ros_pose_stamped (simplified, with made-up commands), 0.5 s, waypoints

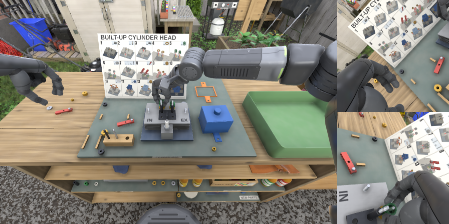R 489 29 108, -2 4 -100, 64 77 2, 15, tips 15 30 125, 24 58 126, 6 62 125, -10 43 56, -22 42 51. L 368 332 243, 0 0 -100, -97 26 0, 28, tips 15 -25 124, 24 -69 125, 7 -68 125, -10 -40 66, -21 -39 59. Base. Head 0 45. Camera 72 0 495, 68 0 -73, 0 -100 0
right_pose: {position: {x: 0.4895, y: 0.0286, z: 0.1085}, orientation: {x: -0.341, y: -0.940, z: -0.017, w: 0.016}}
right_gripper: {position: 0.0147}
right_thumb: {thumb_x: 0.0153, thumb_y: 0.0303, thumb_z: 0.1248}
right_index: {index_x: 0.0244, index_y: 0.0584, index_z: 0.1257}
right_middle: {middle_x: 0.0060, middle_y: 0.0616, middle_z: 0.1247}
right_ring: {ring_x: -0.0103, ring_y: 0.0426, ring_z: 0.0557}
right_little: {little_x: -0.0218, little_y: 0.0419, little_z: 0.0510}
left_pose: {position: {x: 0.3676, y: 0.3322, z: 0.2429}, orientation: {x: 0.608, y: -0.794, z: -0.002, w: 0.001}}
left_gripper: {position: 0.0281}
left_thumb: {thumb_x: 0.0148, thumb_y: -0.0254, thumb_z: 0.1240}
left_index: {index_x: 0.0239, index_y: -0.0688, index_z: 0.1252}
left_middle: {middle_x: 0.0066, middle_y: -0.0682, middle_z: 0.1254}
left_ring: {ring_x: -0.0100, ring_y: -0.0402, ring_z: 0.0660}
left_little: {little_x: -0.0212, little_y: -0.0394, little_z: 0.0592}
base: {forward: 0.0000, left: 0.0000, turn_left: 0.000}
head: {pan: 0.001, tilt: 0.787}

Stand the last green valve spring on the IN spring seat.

right_pose: {position: {x: 0.4894, y: 0.0289, z: 0.1016}, orientation: {x: -0.341, y: -0.940, z: -0.017, w: 0.015}}
right_gripper: {position: 0.0004}
right_thumb: {thumb_x: 0.0167, thumb_y: 0.0435, thumb_z: 0.1214}
right_index: {index_x: 0.0226, index_y: 0.0519, index_z: 0.1237}
right_middle: {middle_x: 0.0058, middle_y: 0.0561, middle_z: 0.1224}
right_ring: {ring_x: -0.0105, ring_y: 0.0425, ring_z: 0.0557}
right_little: {little_x: -0.0211, little_y: 0.0412, little_z: 0.0513}
left_pose: {position: {x: 0.3676, y: 0.3321, z: 0.2427}, orientation: {x: 0.608, y: -0.794, z: -0.002, w: 0.000}}
left_gripper: {position: 0.0282}
left_thumb: {thumb_x: 0.0147, thumb_y: -0.0254, thumb_z: 0.1239}
left_index: {index_x: 0.0237, index_y: -0.0689, index_z: 0.1252}
left_middle: {middle_x: 0.0066, middle_y: -0.0679, middle_z: 0.1254}
left_ring: {ring_x: -0.0101, ring_y: -0.0403, ring_z: 0.0655}
left_little: {little_x: -0.0209, little_y: -0.0394, little_z: 0.0592}
base: {forward: -0.0001, left: 0.0000, turn_left: 0.000}
